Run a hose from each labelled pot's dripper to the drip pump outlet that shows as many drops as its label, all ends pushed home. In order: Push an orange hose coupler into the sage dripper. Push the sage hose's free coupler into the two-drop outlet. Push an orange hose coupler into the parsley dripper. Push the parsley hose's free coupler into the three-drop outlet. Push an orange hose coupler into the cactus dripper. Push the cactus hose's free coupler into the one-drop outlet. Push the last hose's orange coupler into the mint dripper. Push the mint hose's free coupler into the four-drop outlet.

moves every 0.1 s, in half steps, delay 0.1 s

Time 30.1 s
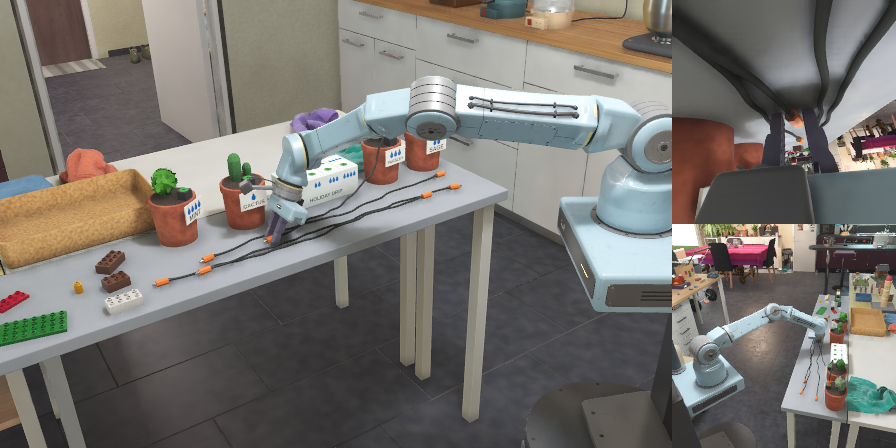C528 R455678578460588475553500415015e541600556

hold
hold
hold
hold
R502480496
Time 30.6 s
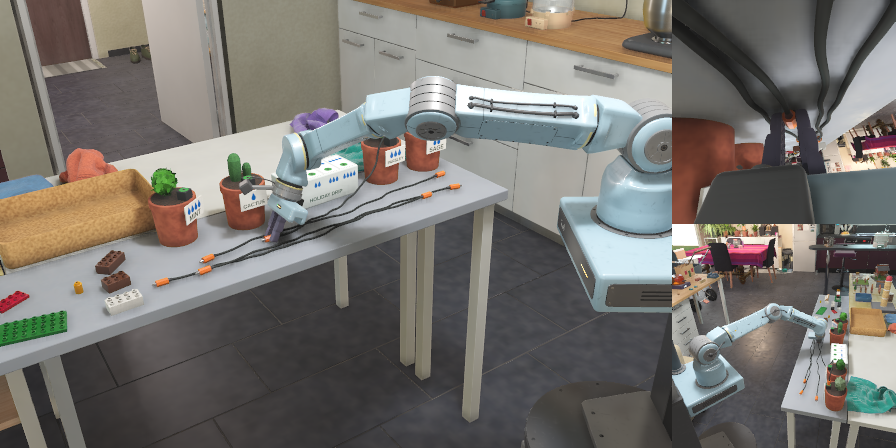C528 R455678578460588475553500415012e541600556

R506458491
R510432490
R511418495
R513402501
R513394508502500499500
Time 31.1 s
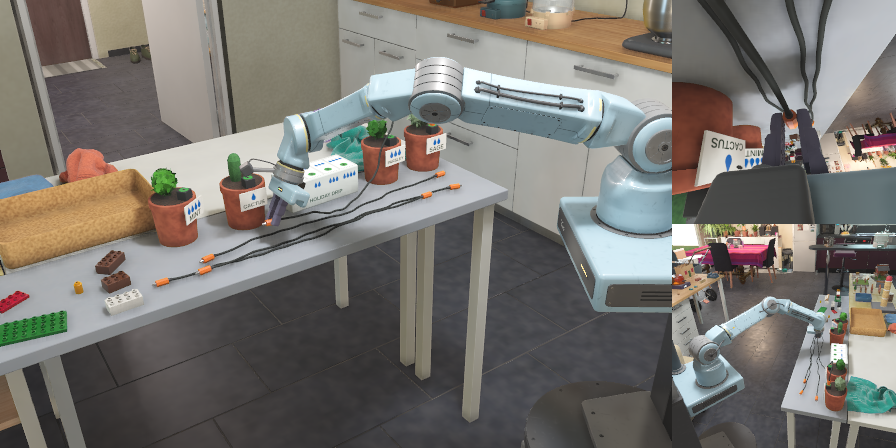C528 R457665577460588475553500415014e543589553

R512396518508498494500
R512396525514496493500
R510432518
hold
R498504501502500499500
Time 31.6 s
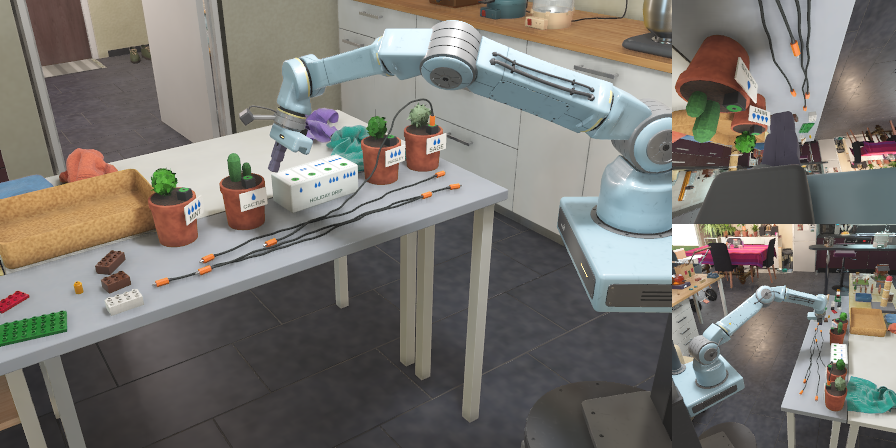C528 R460638581463591480555504416000e548574551

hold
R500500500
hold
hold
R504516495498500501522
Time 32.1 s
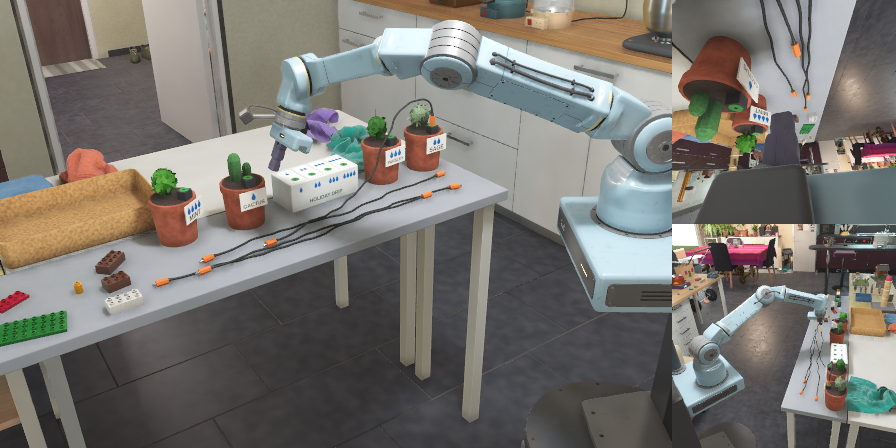C528 R460639581464591481555505417000e548574551

R506534491498498501500
R504552488497496502500
R501566487494496502500
R497574488494496502500
R493576490494496502500
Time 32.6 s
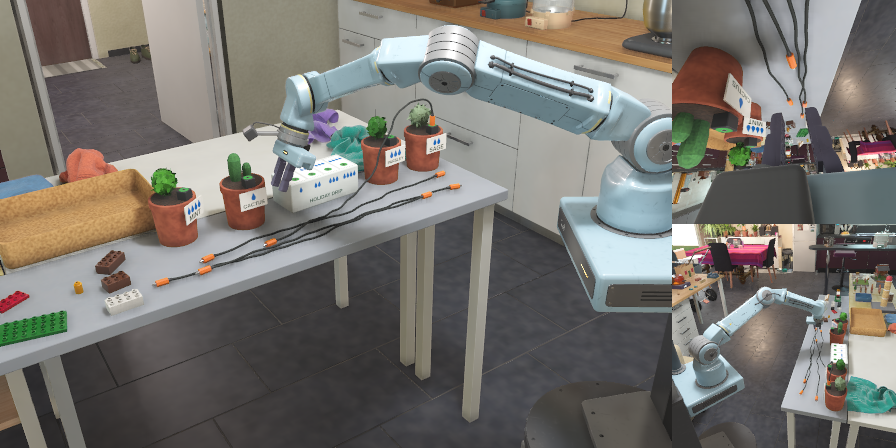C528 R461649579463590478557503418022e546577551

R494566492494496502500
R495556496497496502500
R495540496497498502500
R499528498
R500516500
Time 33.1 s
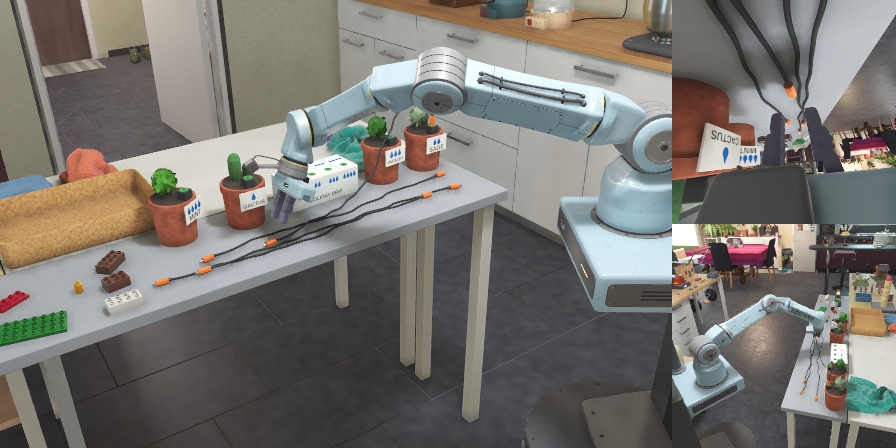C528 R459666577462588473559500419022e543587554

R500504500500498500500
R500500500
hold
R499502498
R490512492
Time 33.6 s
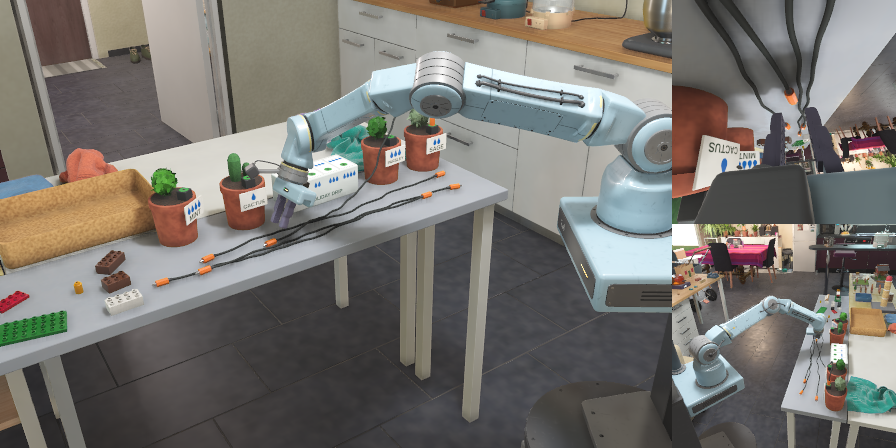C528 R459668577462588472560500420022e543589555

R481522486
R481528486500498500500
R487530492
R492526496
R493520497
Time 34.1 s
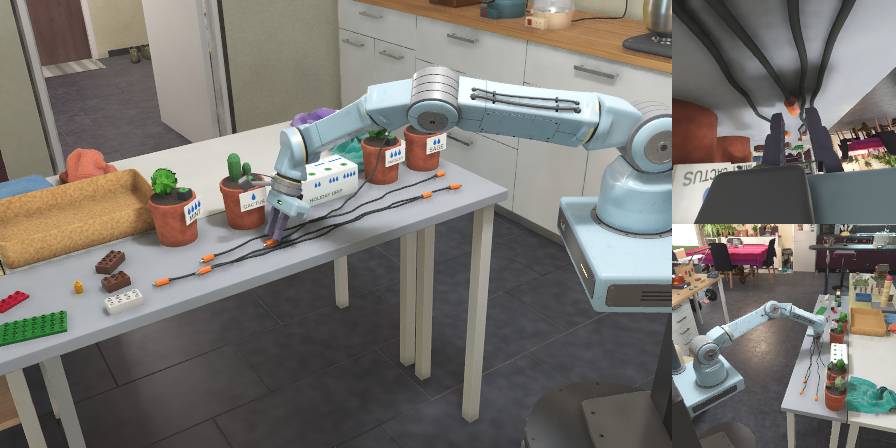C528 R456675574463588472560500420022e541596555

R492510503
R491504511
R490500514
R492500513
R496504508
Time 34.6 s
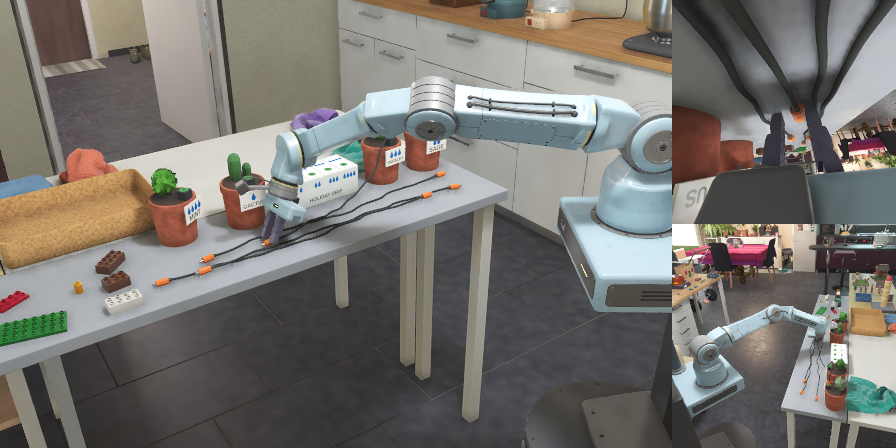C528 R453677576463588472561500420022e541601558

R499508503
R500508500
hold
hold
R500500500500500500478
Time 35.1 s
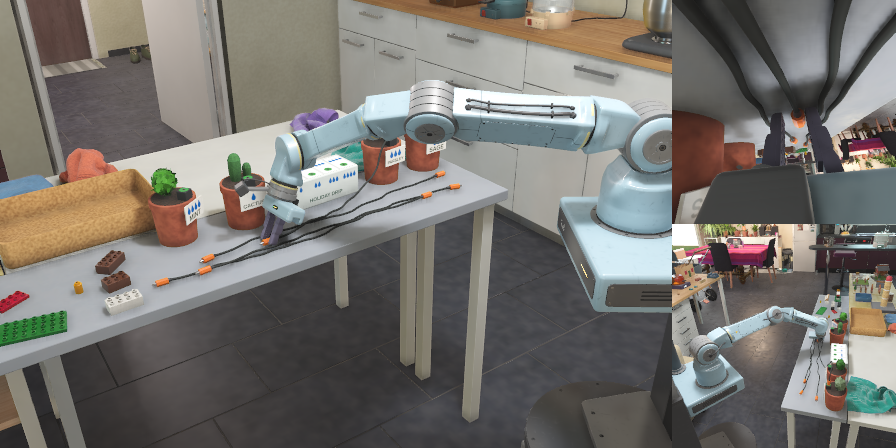C528 R453678577463588472560500420022e541603559

hold
hold
hold
hold
hold
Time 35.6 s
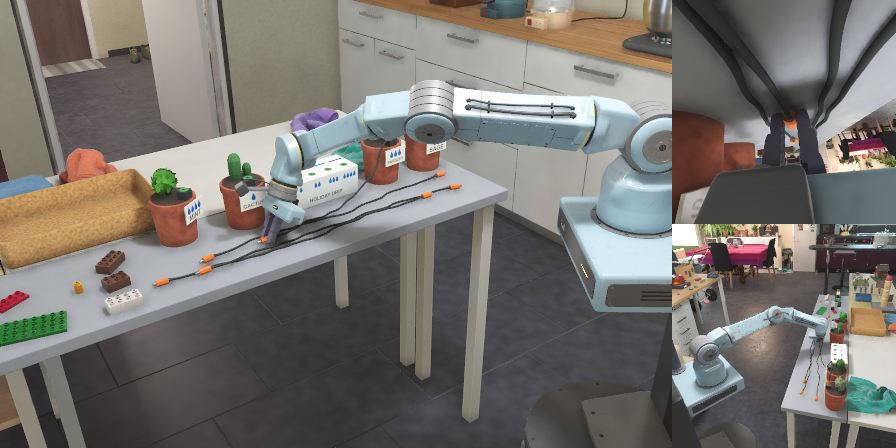C528 R453678577463588472560500420012e541603559

hold
hold
R504480495
R509458489
R513436487
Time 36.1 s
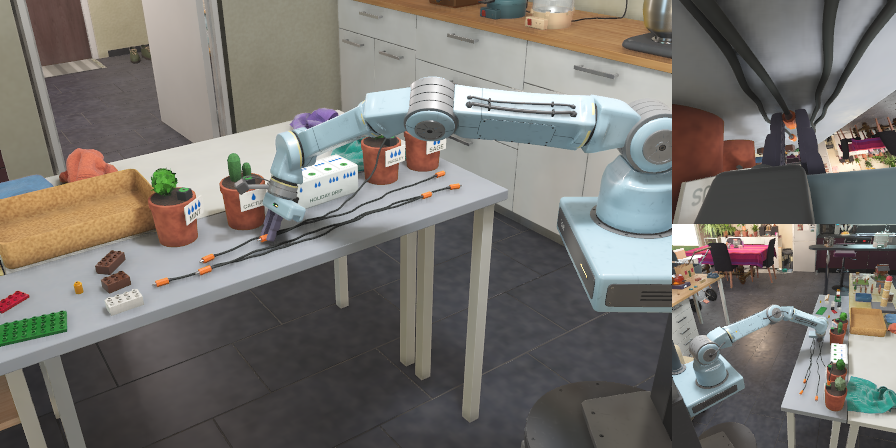C528 R453675576462588472560500420012e541601559

R513422491
R515404497e517430479
R517398503e518434483
R516396513505500497500
R516398523509498496500
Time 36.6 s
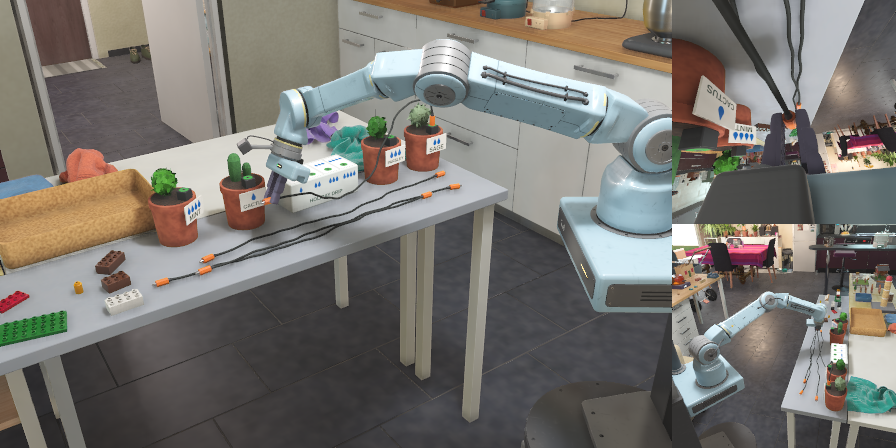C528 R458651575463588472560500420012e545583553

R515400529514496495500
R516402535515496494500
R520402540517496493500
R523404545520494494500
R527410547522492493500
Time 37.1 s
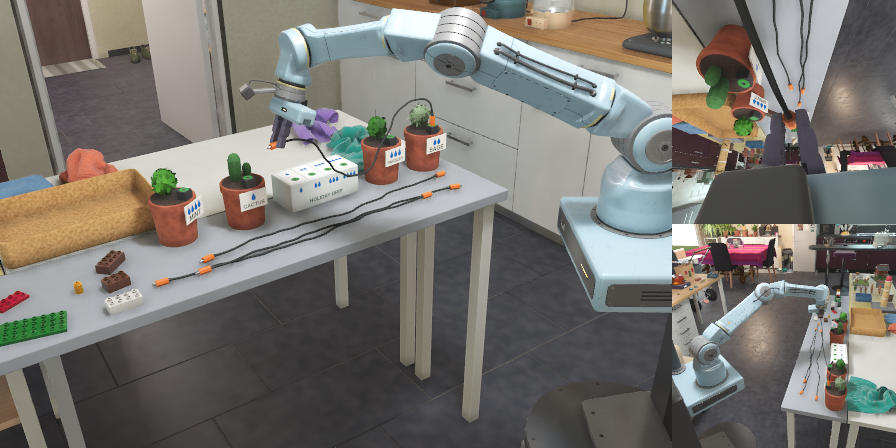C528 R463623585468593484564508423012e550570554

R529412550524492493500
R531418554524492493500
R534420557526490492500
R530428559529488493500
R527436557530486491500
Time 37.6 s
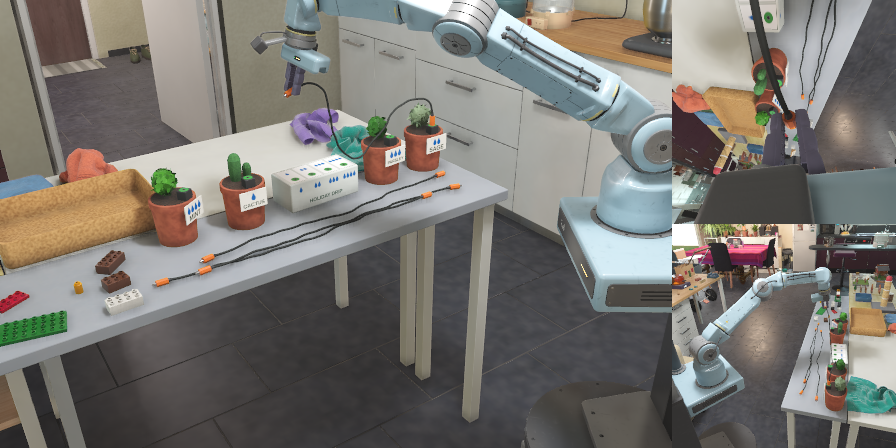C528 R471599599475597504571521433012e555562558

R524444556530484491500
R520452554529482493500
R516460552530478494500
R511470548530476494500
R508478540529476493500
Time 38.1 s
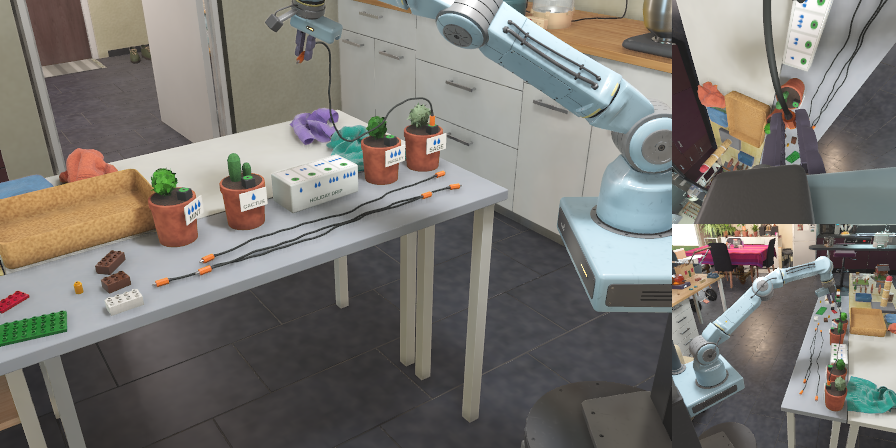C528 R477586614478594527583533455012e557559563

R504486538526476492500
R502492535524474493500
R499496534524472493500
R496500529522470493500
R492506527522470493500
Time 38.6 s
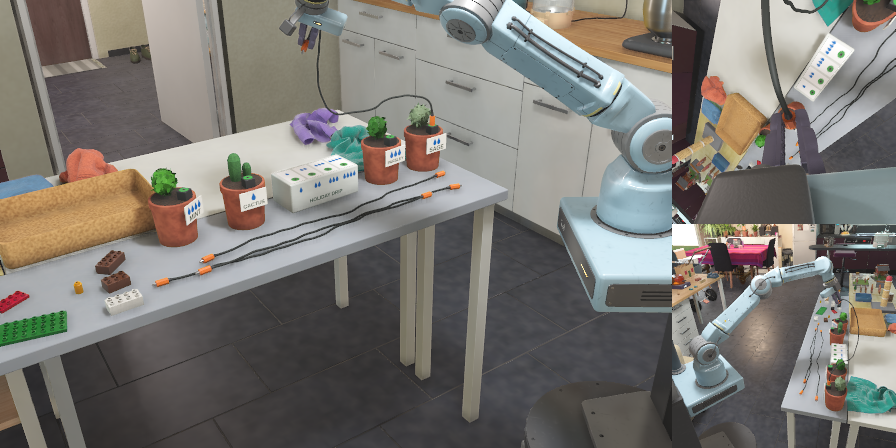C528 R477583624475587544593534486012e558557562

R490510524519470492500
R486514519516468492500
R486522519513466491500e497504502
R487526513510466490500
R488532508510466490500
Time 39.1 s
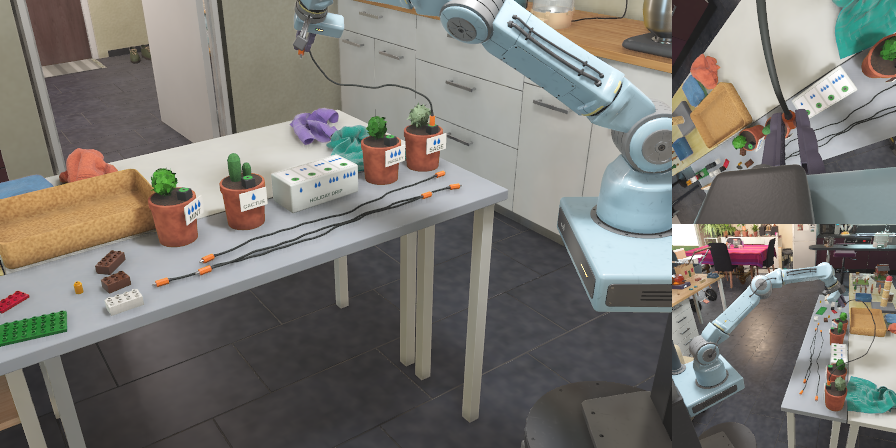C528 R474587630468582548595525520012e559557562

R495536506509466489500
R497542499508466487500
R501548497505466487500
R504552495503466486500
R505554494503466486500
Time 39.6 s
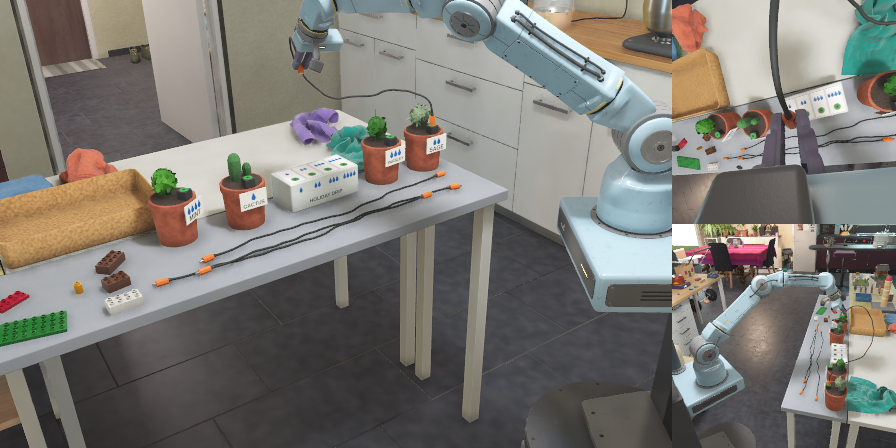C528 R473599631462582542585512552012e560556563

R507556488502466484500
R507562486502468484500
R507562488508478494500
R505564487513486505500
R505562487518492516500
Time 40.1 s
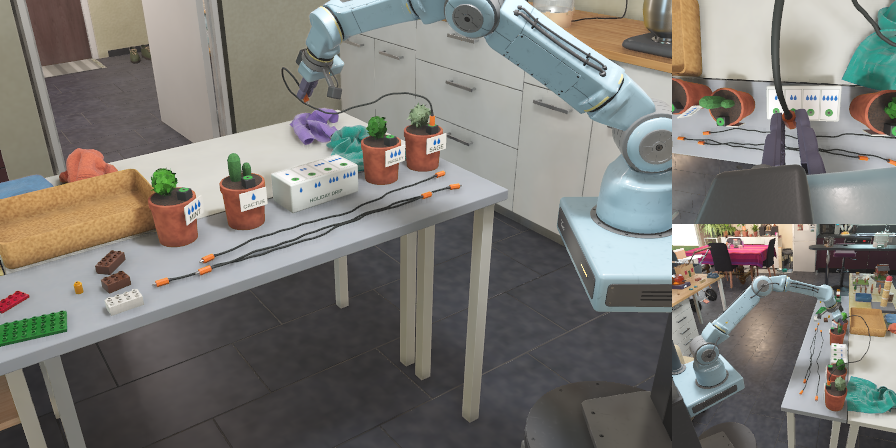C528 R475615628460584536568501573012e561555565

R505558489523498523500
R505554489524500525500
R505558489524500525500
R505558489522500526500
R505554489522500526500
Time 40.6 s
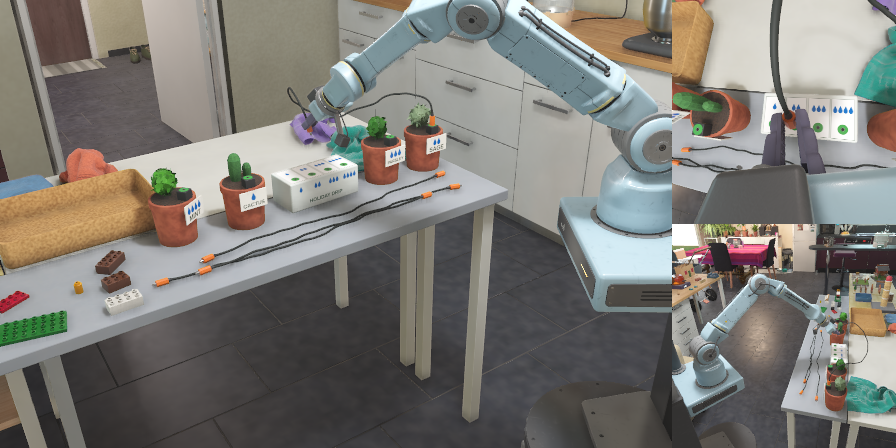C528 R476632625443565551567500574012e560554558

R504548492521500524500e481528496
R501540494518500519500
R502532499513500513500
R499526496507498507500
R500518500503500505500
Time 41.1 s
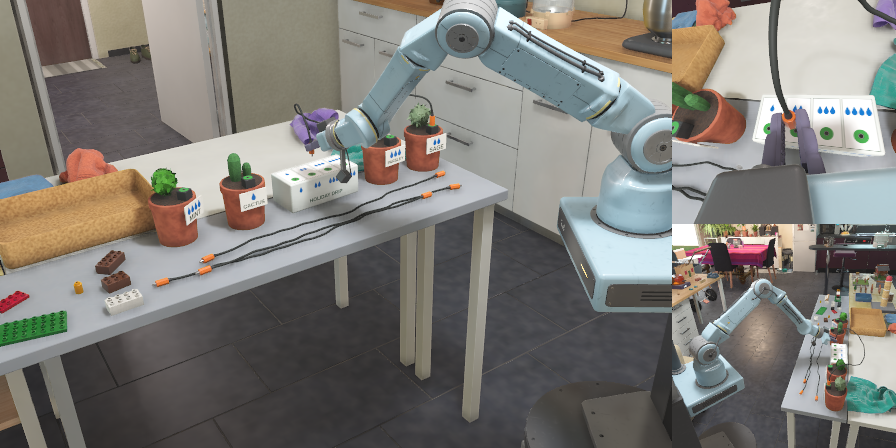C528 R477644623434545559567500575012e555561556

R501508502501500502500
hold
hold
R497518502
R496536505501500502500
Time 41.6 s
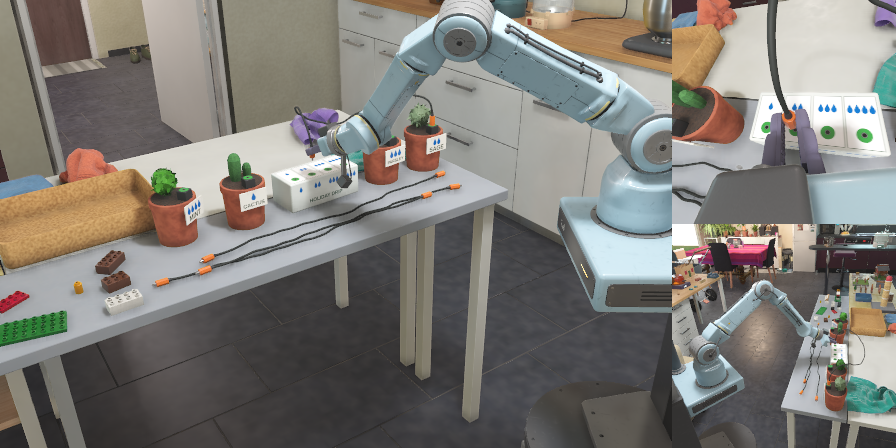C528 R477646623433544560566500575012e554563556

R496542505
R497534502
R498526501
R500520500
R502516499
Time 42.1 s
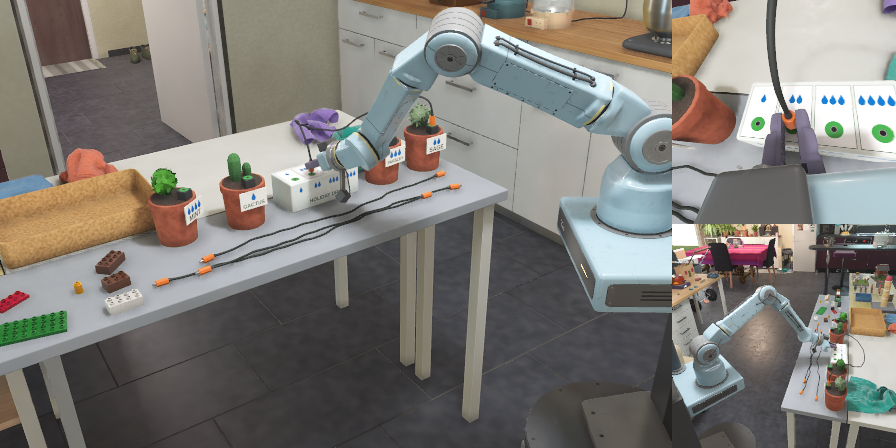C528 R476655624432543560566500575012e550570558

R502522499
R500528500
R500534500
R500538500
R500544500
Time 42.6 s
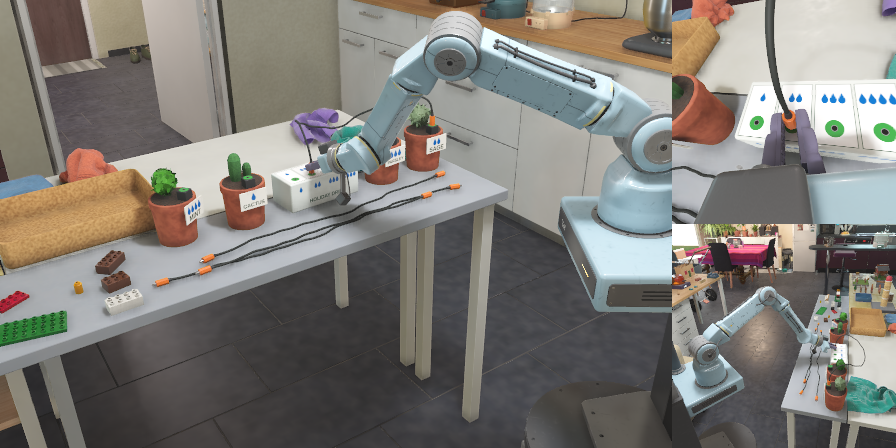C528 R477655624432540561566500575012e549572558

hold
hold
hold
hold
hold
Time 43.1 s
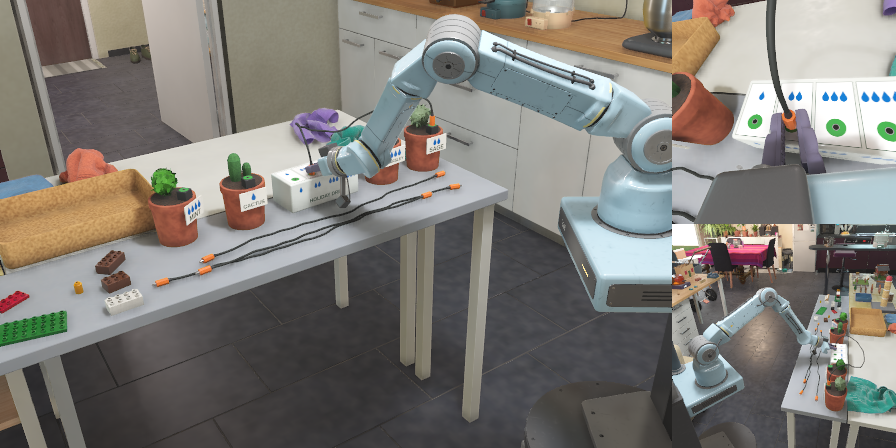C528 R477657624431539561566500575012e549574558

hold
hold
hold
hold
R500524500498500497500
R500516500500500500500
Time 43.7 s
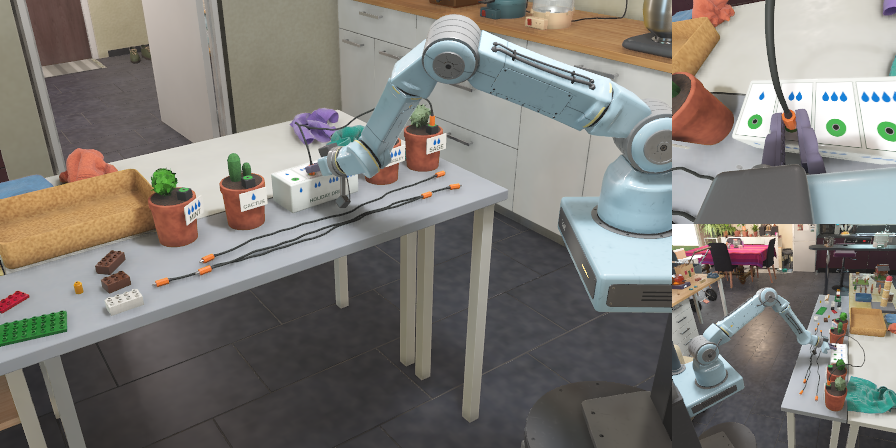C528 R477657624431539561566500575012e549574558

R500508500
R500502500
hold
R500502500499500498510
hold
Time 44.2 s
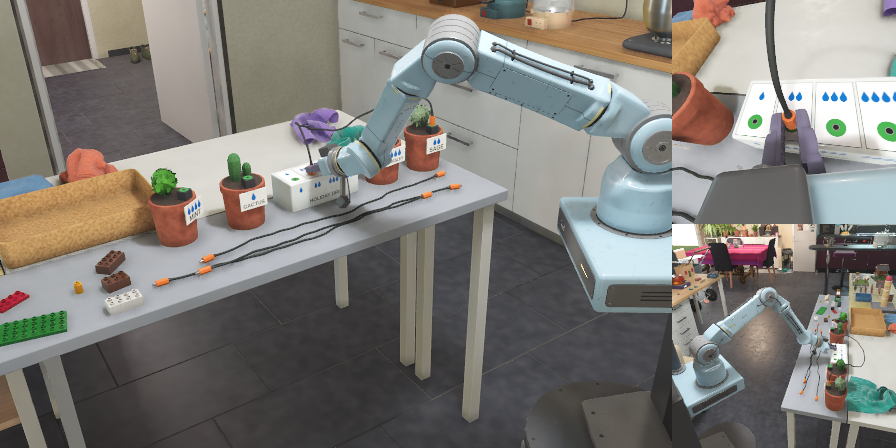C528 R477657624431539561566500575012e549573558

hold
hold
R501498502
R504494495
R509490489
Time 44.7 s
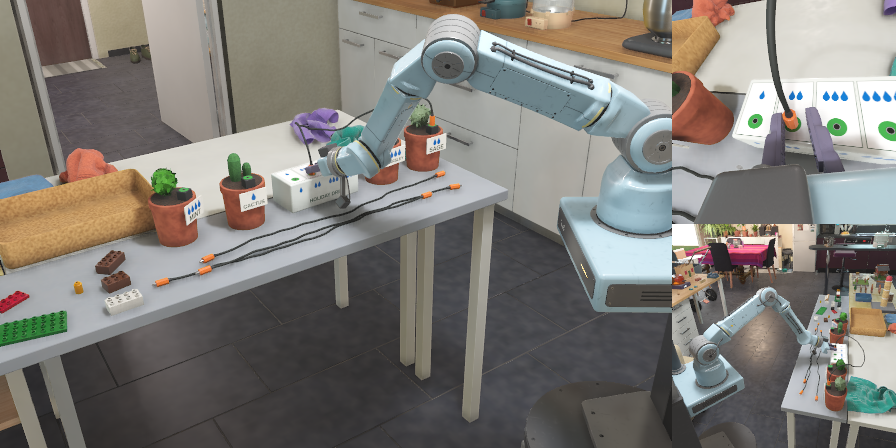C528 R476657624431539561566500575022e549573558

R518486480
R530486477
R540486477498494489500
R548492482495490479500
R550494492494488473500
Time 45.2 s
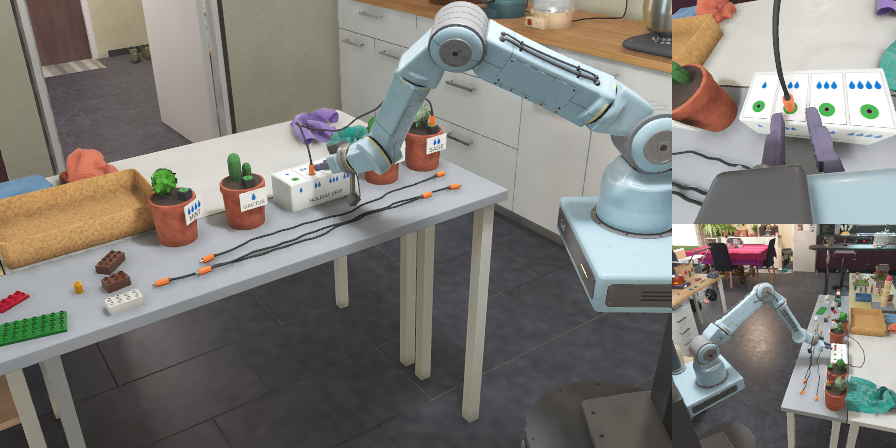C528 R483653619431542559565498576022e552566555

R551498497490486468500
R553502503491486465500
R553506507492486467500
R554506509492484467500
R555504513492484467500
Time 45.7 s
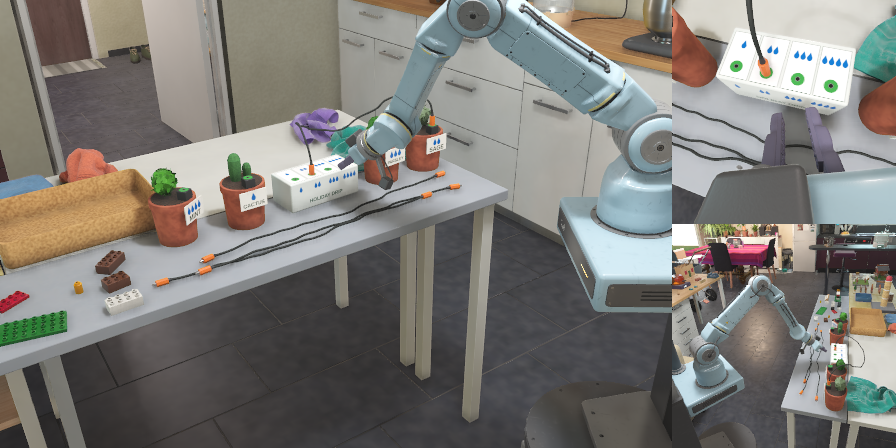C528 R497653618441565548553487584022e561553562

R557506512492484467500
R558508514492486467500
R561506514492486467500
R561504514492486467500
R562506516492486467500
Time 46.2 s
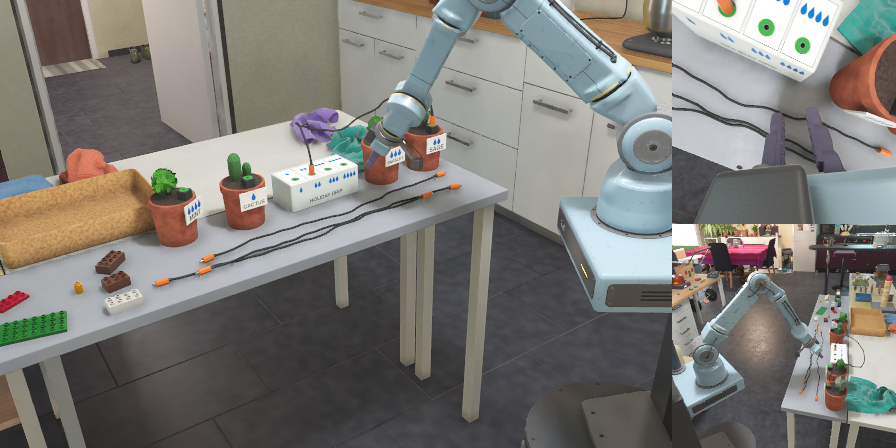C528 R514655622458584535534479592022e571545574

R562506516492486467500
R562504513492484467500
R561504514490484468500
R562504516492486467500
R561504514492486467500
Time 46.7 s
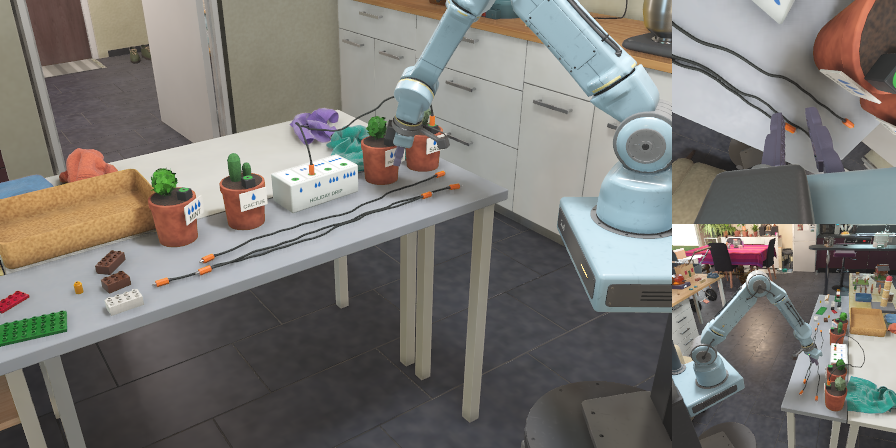C528 R531656626483596523513479597022e580542586

R556504511492486467500
R556504515492486467500
R554502512492486467500
R551502511492486467500
R547506512492486467500
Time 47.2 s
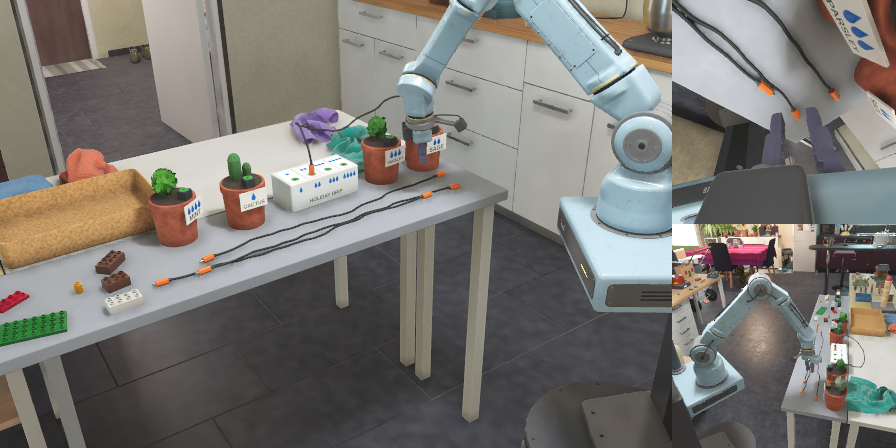C528 R547657630511598516494485599022e582543591

R544510511492486467500
R537514509493486468500
R531520506493486471500
R523528506494490477500
R518534505498492482500
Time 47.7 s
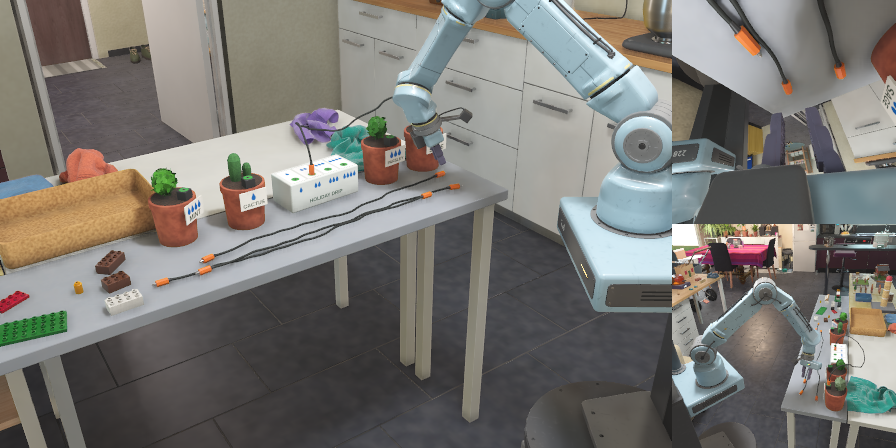C528 R558660632538592512478497597022e577550593

R509534503499496491500
R503530501
R501518502500500500500
hold
hold
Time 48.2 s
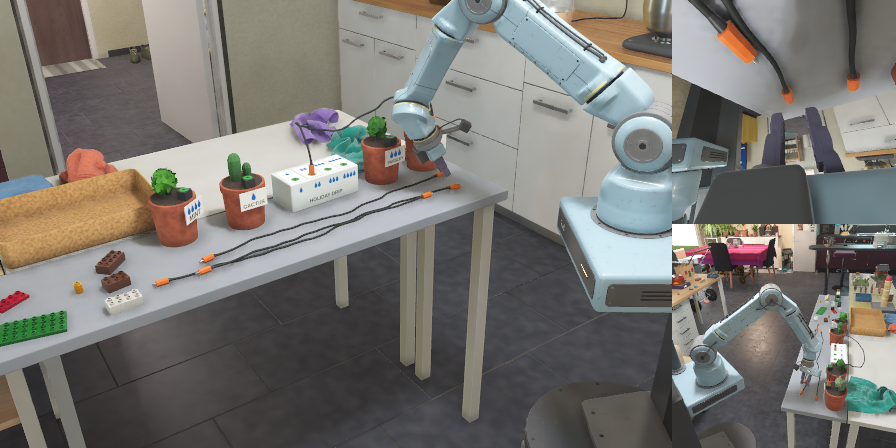C528 R561668633545588512474500597022e572556596

hold
R512510499
R522522500
R522530500
R516532502
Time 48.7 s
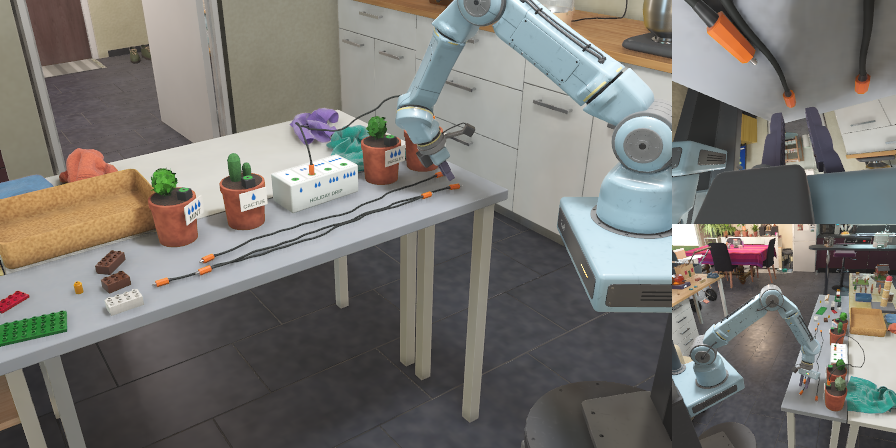C528 R563671633545588512474500597022e572557596

R513528501
R510524500500502500500
R506518501
R504514502
hold
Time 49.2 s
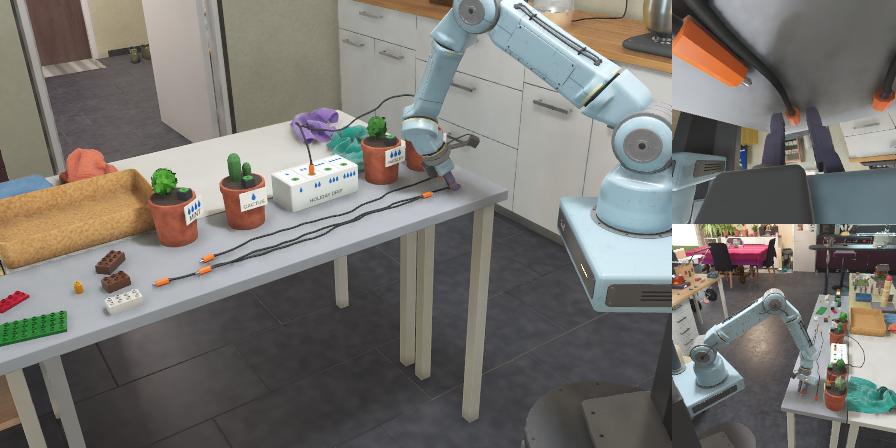C528 R566678634545588512475500597022e570561599

hold
R500500500500500500478
hold
hold
hold
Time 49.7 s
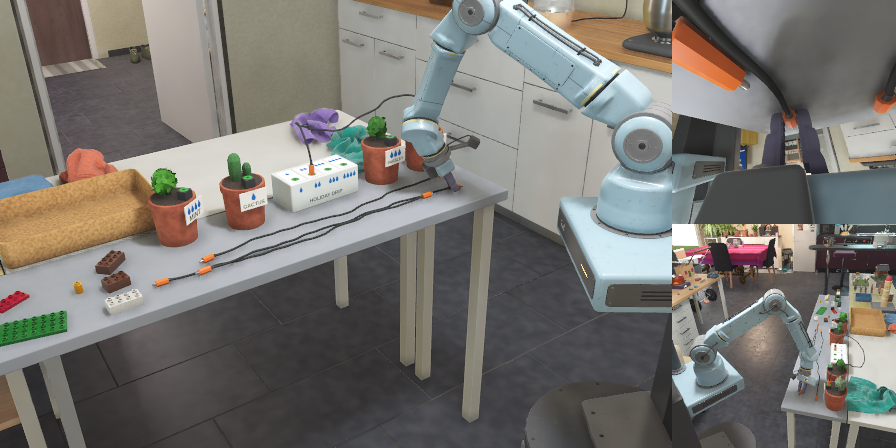C528 R566679634545588512475500597013e570562599

hold
hold
hold
hold
R508482502
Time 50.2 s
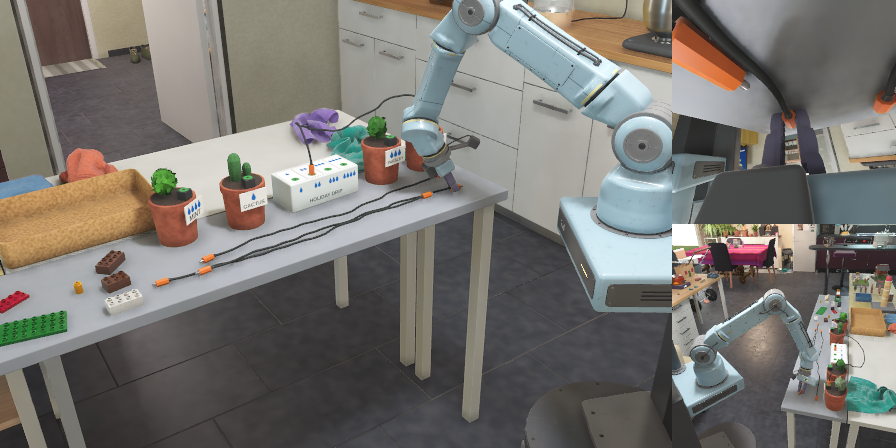C528 R566679634545588512475500597012e570562599

R519462504
R531442510
R537432519501500502500
R542426530504496509500
R547422538508494519500
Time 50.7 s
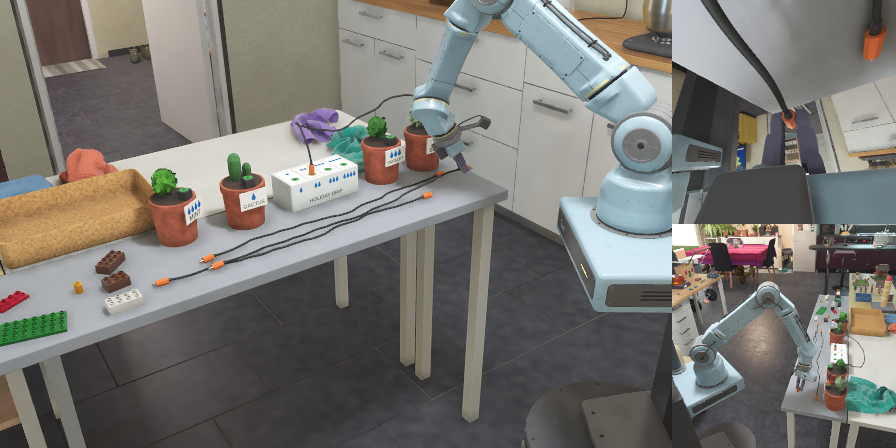C528 R573665637544589513474499597012e577552597

R546424543510492525500
R538430542512492528500
R528436541513492530500
R521438539514492532500
R510446532514494534500
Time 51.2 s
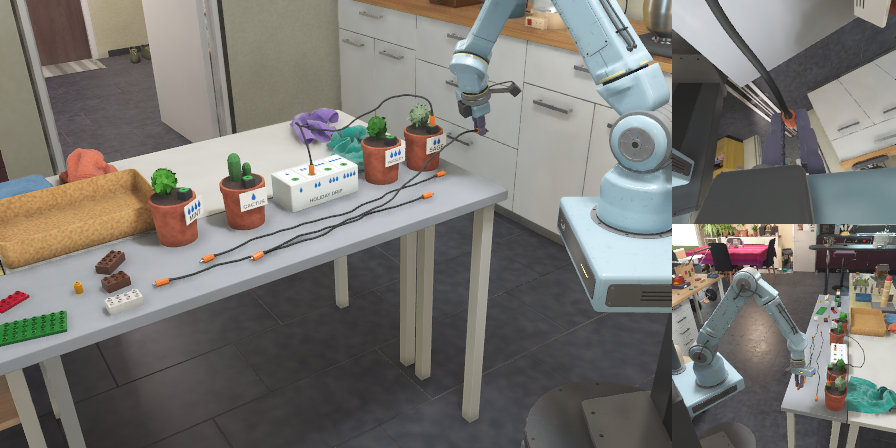C528 R584645648519595525470481593012e599534594

R500452524515496536500
R488458518515500536500
R478462510512502535500
R468468502511502534500
R461472495512504535500
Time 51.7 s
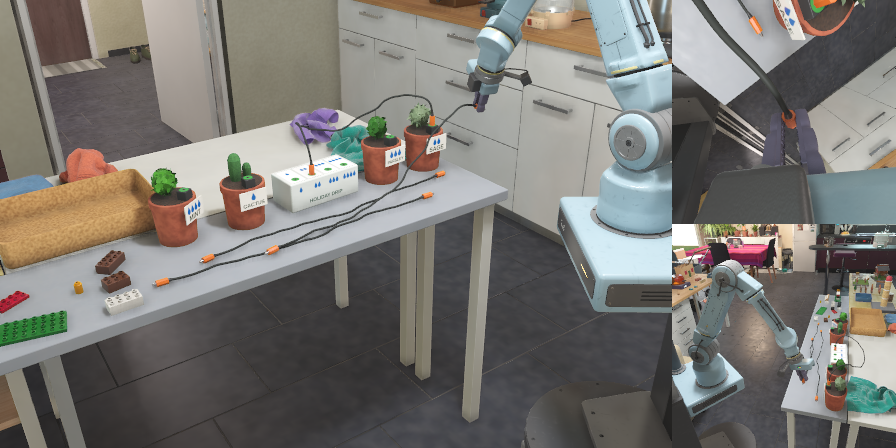C528 R581633654487592538479460589012e616525589

R453476491510506537500
R448480487510508537500
R446484484509510535500
R442486482506512534500
R442490482505514535500
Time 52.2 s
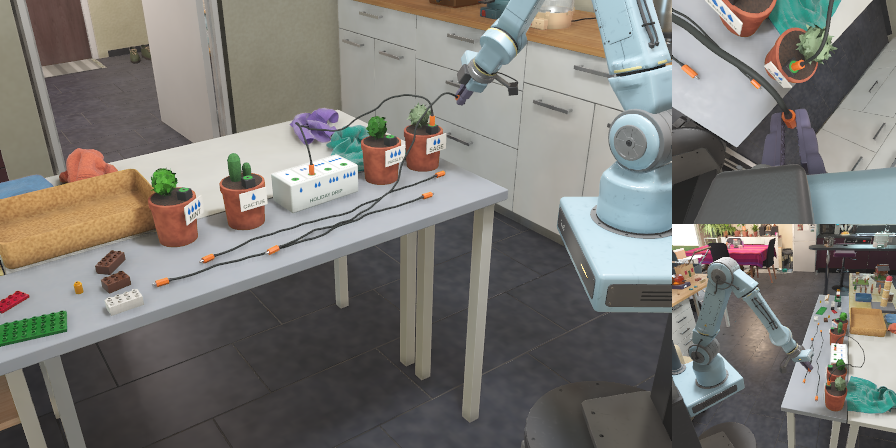C528 R567627650461579548501448585012e617523585

R439492481504516534500
R440494480502516532500
R440496480501518533500
R443500483500520532500
R446502484497520531500
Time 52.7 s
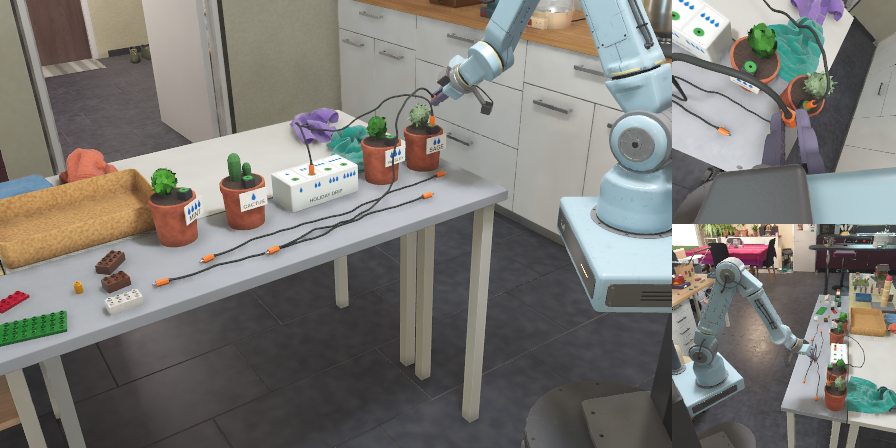C528 R551625645447562557531451582012e609524583

R448504487494520531500
R454504493493520529500
R455508494493522529500
R459510496490522528500
R463512503487522528500
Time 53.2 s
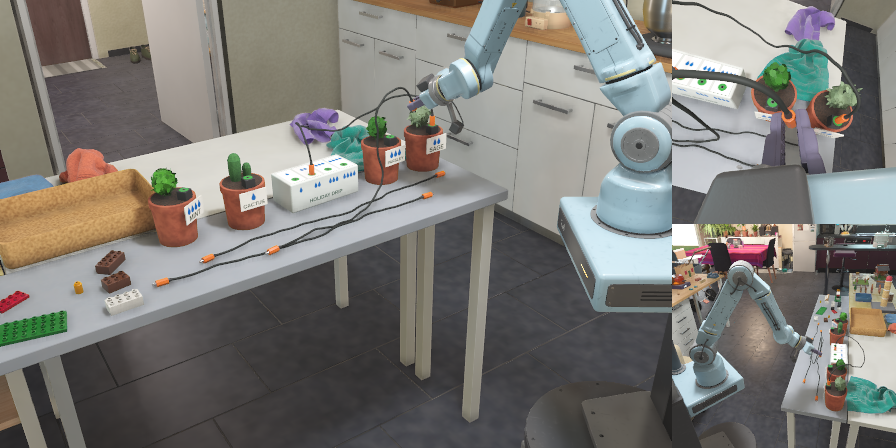C528 R538627642443550565559469575012e599529584

R467514508486522526500
R469518511485520525500
R472518516486518522500
R476518521488516518500
R476516521490512514500
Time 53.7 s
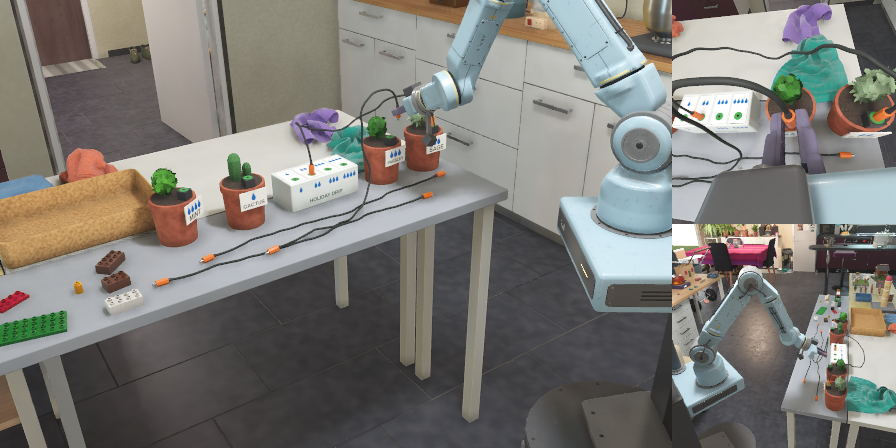C528 R529631646445546570577494564012e591535588

R480514521
R485514520498502501500
R492508513
R496502505
hold
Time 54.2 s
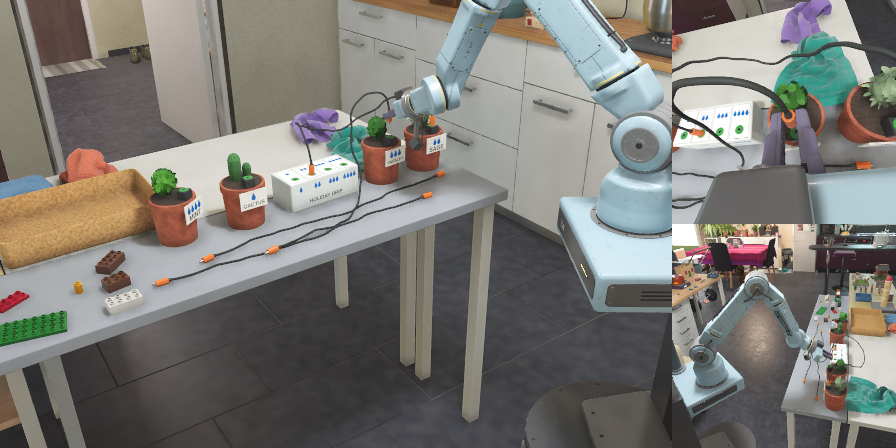C528 R525634650446546570579500561012e587540592

hold
hold
R503516498498500501500e500510514
R504532499
R503536501
